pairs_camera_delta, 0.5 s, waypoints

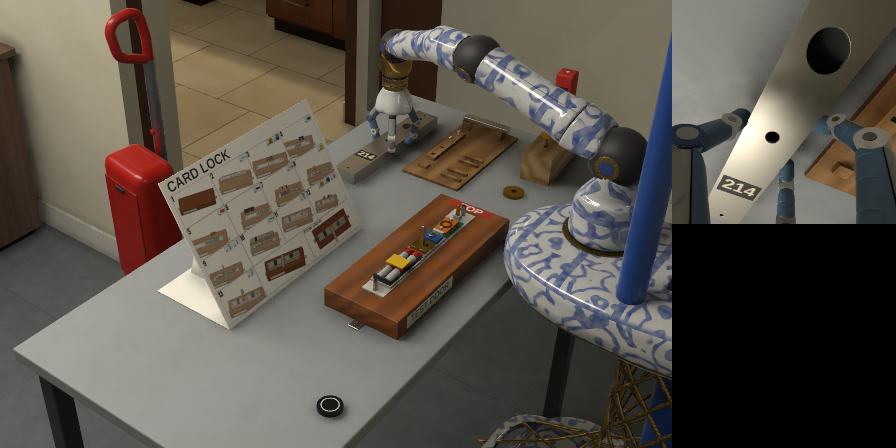R 137 -197 2279, 0 83 56, 79 35 -51, 66, tips 0 -47 147, 31 22 146, -32 22 146. Base. Camera 1151, 0 -83 -56

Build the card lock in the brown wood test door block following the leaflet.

position x=+1 y=-19 z=-13 rotation rx=+0.1 ry=+0.0 rz=+0.0 grip=-15 thumb thumb_x=+0 thumb_y=+14 thumb_z=-2 index index_x=-3 index_y=-13 index_z=-2 middle middle_x=+2 middle_y=-11 middle_z=-2 | base forward=+0 left=+0 turn_left=+0.0
